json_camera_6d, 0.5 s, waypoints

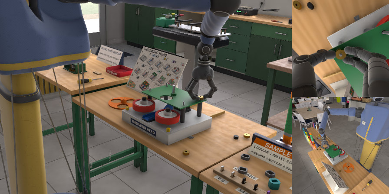R 280 8 1739, -3 93 36, -98 4 -17, 19, tips 0 -23 159, 15 19 160, -15 18 160. Base. Camera 1548, 3 -93 -36
{"arm": {"position": [0.280, 0.008, 1.739], "rotation": [0.172, 0.364, -0.915, -0.985, 0.037, -0.171], "gripper": 0.019, "thumb": [0.000, -0.023, 0.159], "index": [0.015, 0.019, 0.160], "middle": [-0.015, 0.018, 0.160]}, "base": [0.000, 0.000, 0.000]}

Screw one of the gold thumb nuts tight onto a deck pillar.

{"arm": {"position": [0.280, 0.009, 1.739], "rotation": [-0.684, 0.252, -0.685, -0.730, -0.262, 0.632], "gripper": 0.000, "thumb": [0.000, -0.004, 0.148], "index": [0.015, 0.003, 0.152], "middle": [-0.015, 0.003, 0.153]}, "base": [0.000, 0.000, 0.000]}
